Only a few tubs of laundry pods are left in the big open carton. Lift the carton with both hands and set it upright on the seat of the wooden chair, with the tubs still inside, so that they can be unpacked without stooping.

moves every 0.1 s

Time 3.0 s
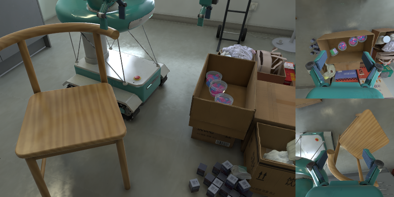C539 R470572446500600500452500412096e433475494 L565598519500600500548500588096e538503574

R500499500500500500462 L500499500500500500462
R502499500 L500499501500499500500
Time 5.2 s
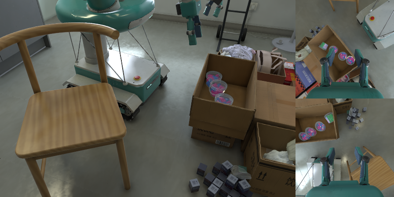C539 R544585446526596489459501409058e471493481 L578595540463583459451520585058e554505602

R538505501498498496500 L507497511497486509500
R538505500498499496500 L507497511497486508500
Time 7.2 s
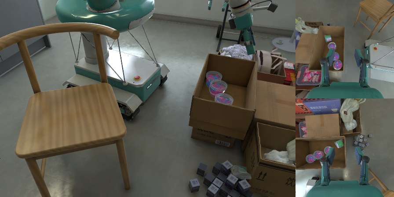C539 R594593446543589484465500406058e506531487 L587592554472562426406500535058e557507622

R499497500 L499497500
hold
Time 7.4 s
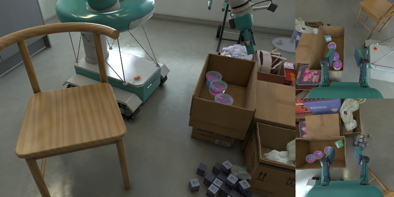C539 R594593446543589484465500406058e505531487 L587592554472562426406500535058e557506622

hold
R500498500
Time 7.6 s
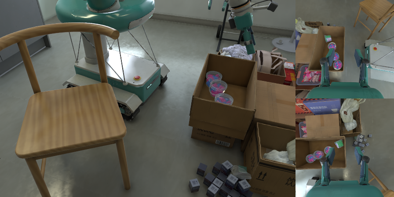C539 R594593446543589484465500406058e505531487 L587592554472562426406500535058e557506622

hold
hold
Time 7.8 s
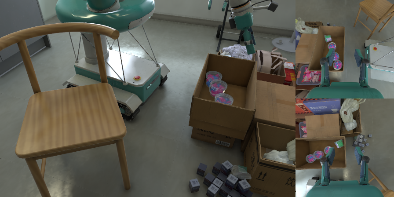C539 R594593446543589484465500406058e506531487 L587592554472562426406500535058e557506622

R500501500 L500501501
R500506500e500507500 L500506501e501508500
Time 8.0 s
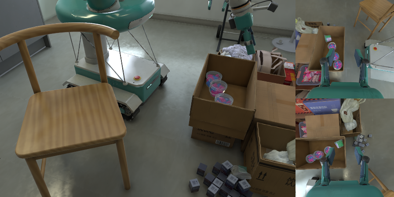C539 R594593446543589484465500406058e506532487 L587593554472562426406500535058e557507622

R499511500e499513500 L499511500e500514500
R499515500e499517500 L499515500e499518500
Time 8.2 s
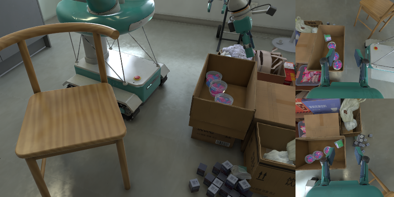C539 R594597446543589484465500406058e506535487 L587596554472562426406500535058e557509622

R500518500e500520500 L499518500e500521500
R500522501e500522500 L500522500e502523500
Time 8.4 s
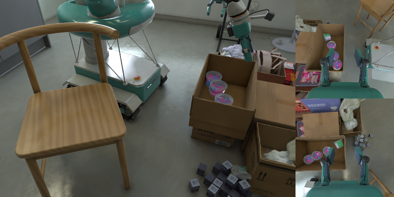C539 R594600446543589484465500406058e506539487 L587600554472562426407500535058e557514622

R500525501e500523500 L500525500e503525500
R499522500e500521500 L500522501e502523500
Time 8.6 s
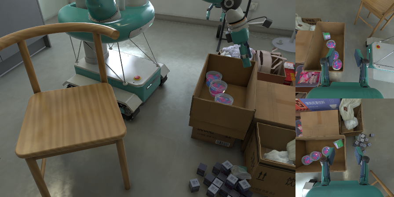C539 R594608446543589484465500406058e506544487 L587607554472562426407500535058e558519622

R499519500e500520500 L499519501e501521500
R499518500e500520500 L499518500e500521500
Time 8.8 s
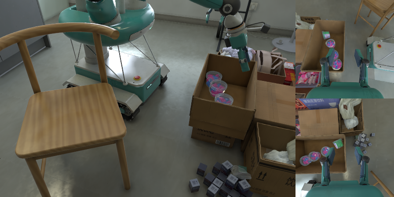C539 R594611446543589484465500406058e506548487 L587610554472562426407500535058e558524622

R500519500e500521500 L500519500e500522500
R500519500e500521500 L500520500e501522500
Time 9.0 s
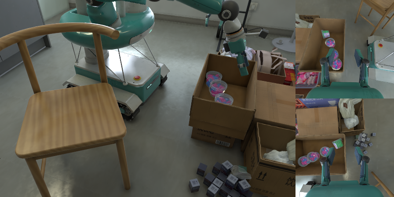C539 R594617446543589484465500406058e506553487 L587616554472562426406500535058e558528622

R500518500e500520500 L499519500e501521500
R500517500e500519500 L499517500e500520500
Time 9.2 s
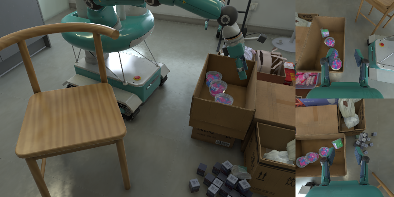C539 R594621446543589484465500406058e506558487 L587621554472562426407500535058e558533622

R499516500e500519500 L500516500e500519500
R499518501e500519500 L500518500e500521500
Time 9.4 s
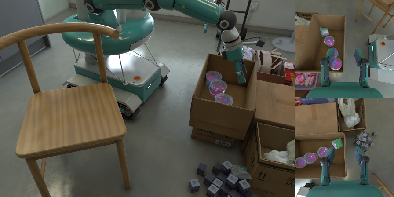C539 R594624446543589484465500406058e506562487 L587623554472562426406500535058e558537622

R500520501e500521500 L500520501e500522500
R500519500e500521500 L499519501e500521500
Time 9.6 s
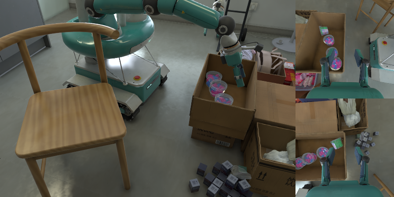C539 R594630446543589484465500406058e506566487 L587629554472562426406500535058e558542622

R500518500e500520500 L499518500e500520500
R500518500e500520500 L500518500e501521500
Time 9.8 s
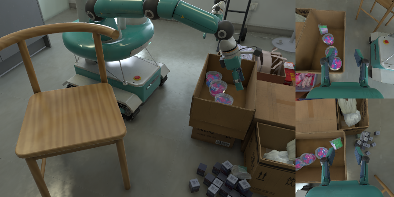C539 R594634446543589484465500406058e506571487 L587634554472562426406500535058e558546622

R500517500e500520500 L500518500e500520500
R499518500e500520500 L499518500e500521500
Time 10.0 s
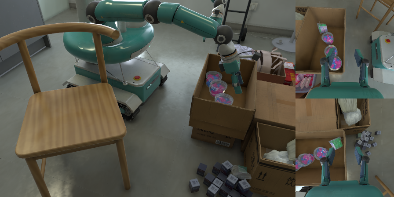C539 R594638446543589484465500406058e506575487 L587638554472562426406500535058e558551622

R499519500e500521500 L499519500e500521500
R500520500e500521500 L500520500e501522500
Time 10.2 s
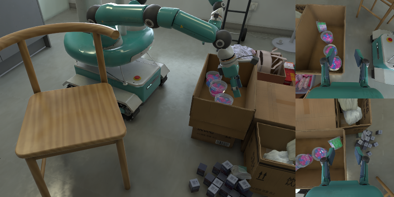C539 R594642446543589484465500406058e506580487 L587642554472562426406500535058e558555622

R500518500e500520500 L500518500e501521500
R500517500e500519500 L500517501e500520500
